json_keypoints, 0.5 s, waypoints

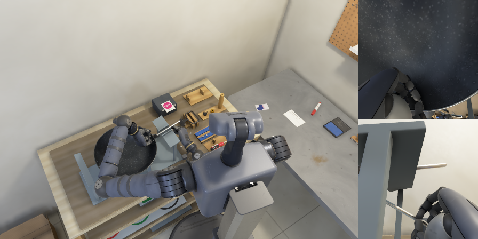R 537 89 109, 72 63 -31, 55 -24 80, 0, tips 18 40 106, 19 55 108, 7 45 63, -11 43 56, -22 42 51. L 483 203 179, 27 -83 -49, 57 -27 78, 0, tips 18 -35 106, 19 -54 108, 7 -44 64, -10 -41 57, -21 -41 52. Base. Camera -417 386 1478, 58 -22 -78, -33 -94 2
{"right": {"points": [450.9, 14.3, 146.0, 531.4, 91.8, 101.3, 542.4, 87.0, 117.3], "thumb": [17.7, 39.9, 105.5], "index": [18.8, 54.5, 107.5], "middle": [6.9, 44.9, 62.9], "ring": [-10.5, 43.1, 56.3], "little": [-22.1, 42.0, 51.2]}, "left": {"points": [450.4, 303.0, 238.0, 488.5, 200.7, 187.1, 477.1, 206.2, 171.6], "thumb": [17.6, -34.9, 106.4], "index": [18.8, -54.0, 107.7], "middle": [6.7, -43.7, 64.5], "ring": [-9.6, -41.1, 56.9], "little": [-21.4, -40.6, 51.8]}, "base": [0.0, 0.0, 0.000]}

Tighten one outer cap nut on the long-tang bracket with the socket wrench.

{"right": {"points": [478.7, 7.8, 174.0, 527.2, 90.2, 100.7, 543.0, 89.2, 112.9], "thumb": [21.8, 64.9, 87.5], "index": [27.9, 25.1, 76.4], "ring": [-9.9, 42.5, 55.8], "little": [-21.7, 42.1, 51.2]}, "left": {"points": [450.2, 302.2, 236.3, 485.2, 198.5, 186.1, 481.8, 207.7, 168.7], "thumb": [18.5, -41.4, 103.6], "index": [19.9, -48.4, 105.1], "middle": [6.6, -44.7, 62.7], "ring": [-10.6, -42.1, 56.1], "little": [-21.1, -40.7, 51.7]}}
